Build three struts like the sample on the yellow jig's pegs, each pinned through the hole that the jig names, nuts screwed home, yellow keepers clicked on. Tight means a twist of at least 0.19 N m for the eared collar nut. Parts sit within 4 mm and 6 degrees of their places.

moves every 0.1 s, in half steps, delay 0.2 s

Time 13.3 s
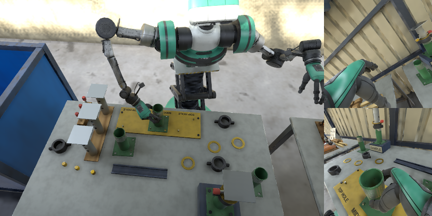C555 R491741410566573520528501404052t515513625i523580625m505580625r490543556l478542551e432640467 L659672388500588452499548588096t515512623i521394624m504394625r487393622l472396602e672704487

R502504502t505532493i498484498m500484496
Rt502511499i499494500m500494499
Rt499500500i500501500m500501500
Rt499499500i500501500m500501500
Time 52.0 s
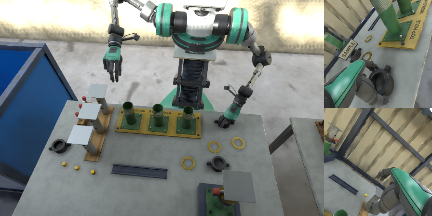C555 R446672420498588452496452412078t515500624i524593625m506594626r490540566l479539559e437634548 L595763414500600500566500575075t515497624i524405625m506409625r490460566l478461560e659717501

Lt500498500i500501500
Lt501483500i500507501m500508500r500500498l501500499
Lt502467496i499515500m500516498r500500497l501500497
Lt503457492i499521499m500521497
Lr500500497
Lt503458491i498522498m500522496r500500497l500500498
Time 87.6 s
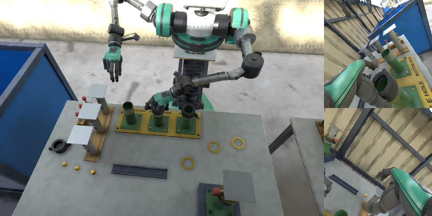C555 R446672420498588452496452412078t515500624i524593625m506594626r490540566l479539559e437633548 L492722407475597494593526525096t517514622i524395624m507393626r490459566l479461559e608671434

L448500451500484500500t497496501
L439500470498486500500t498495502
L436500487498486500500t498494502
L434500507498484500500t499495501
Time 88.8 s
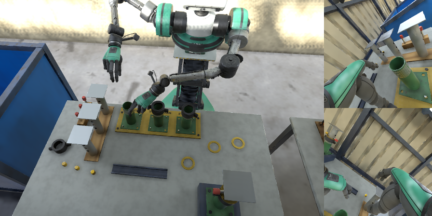C555 R446672420498588452496452412078t515500624i524593625m506594626r490540566l479539559e437633548 L470723409479597486581526553096t514506624i524395624m507393626r490459566l479461559e586676439

L566502527500484500500
L574500506502484500500e561498487
L573500488502486498500t500501500
L568502466502486498500
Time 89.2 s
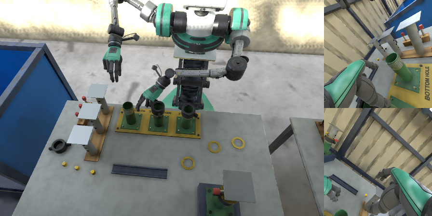C555 R446672420498588452496452412078t515500624i524593625m506594626r490540566l479539559e437634548 L481723416479596483574527562096t518506623i524395624m507393626r490459566l479461559e597678436

L560502453500486500500t498500500
L546502439500484500500
L528502429500484498500t497500500e510492499
L507500424500484498500t496499500e486490500
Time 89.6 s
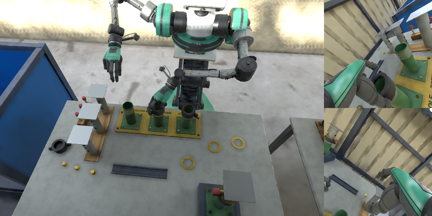C555 R446672420498588452496452412078t515500624i524593625m506594626r490540566l479539559e437634548 L494724409481596481567526569096t519507623i524395624m507393626r490459566l479461559e606678435

L489500427500486500500e468494501
L473500437500486500500t497498500
L458502447500484500500
L445500466500484500500t499499500
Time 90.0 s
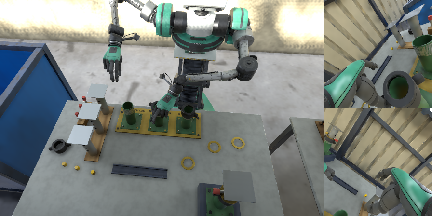C555 R446672420498588452496452412078t515500624i524593625m506594626r490540566l479539559e437634548 L495724394484597480559526576096t515508623i524395624m507393626r490459566l479461559e601677435

L439500482498484500500
L438500503498484500500
L440500521498484500500t501499500
L449500538498484500500t502499501e439498525
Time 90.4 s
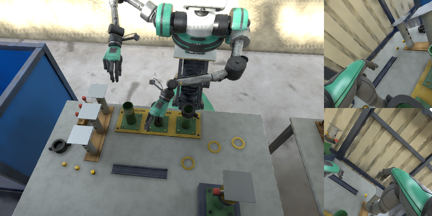C555 R446672420498588452496452412078t515500624i524593625m506594626r490540566l479539559e437633548 L484724388487597479551525582096t513508623i524395624m507393626r490459566l479461559e585677439

L461500552498484500500e454496521
L479500562498484500500t503500500e473498512
L496500567500484500500t503501500e491502505
L518500566500486500500t503501500e510504497
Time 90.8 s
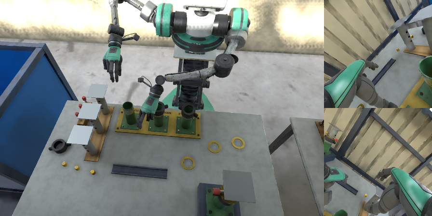C555 R446672420498588452496452412078t515500624i524593625m506594626r490540566l479539559e437634548 L475724395489597477541526587096t514507624i524395624m507393626r490459566l479461559e575677443

L535500562500486500500t503502500e523504491
L553502549500484500500e536504485
L566504537502484500500e544520486
L575502515502484498500e553530486
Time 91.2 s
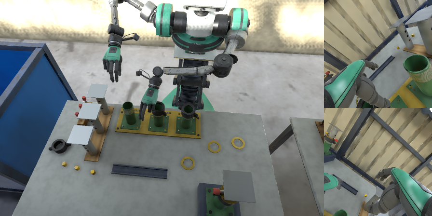C555 R446672420498588452496452412078t515500624i524593625m506594626r490540566l479539559e437634548 L479724408491596475532526591096t517507624i524395624m507393626r490459566l479461559e579678441

L577502499502484498500t498501499
L567502486500484498500
L552500480500486498500t496500500
L536500483502486500500
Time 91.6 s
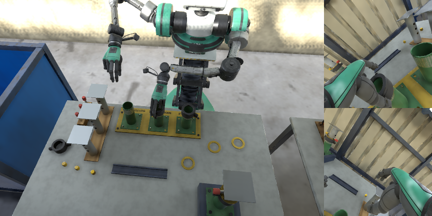C555 R446672420498588452496452412078t515500624i524593625m506594626r490540566l479539559e437634548 L494725411494597475521526594096t519507623i524395624m507393626r490459566l479461559e589682439

L526500484502486500500
L513500492500490498500t498499500
hold
Lt498500500
